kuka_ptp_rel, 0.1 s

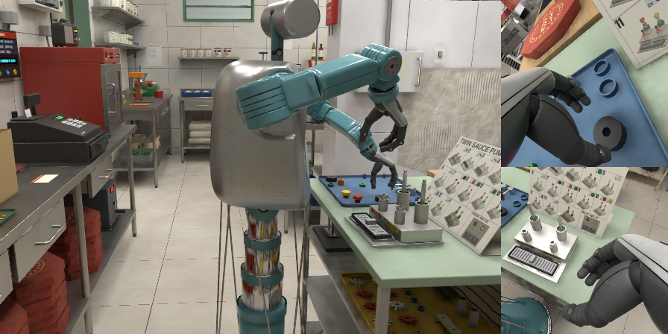R joints 96 107 -73 134 -63 77 -145, 258 -323 334, -35 43 -83, 94 13 -33, 40, tips 15 19 125, 21 74 125, 4 74 125. L joints 66 50 -92 114 25 -77 96, 462 236 69, 0 0 -100, -94 -33 0, 62, tips 15 -8 125, 24 -85 126, 6 -85 125. Torso joints 402. Base. Camera -53 -1414 529, 1 97 -23, 100 -1 0

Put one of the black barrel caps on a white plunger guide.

L: PTP_REL {A1 -0.12, A2 -0.05, A3 -0.03, A4 -0.11, A5 -0.14, A6 0.08, A7 0.06}
L: GRIP(61.7)
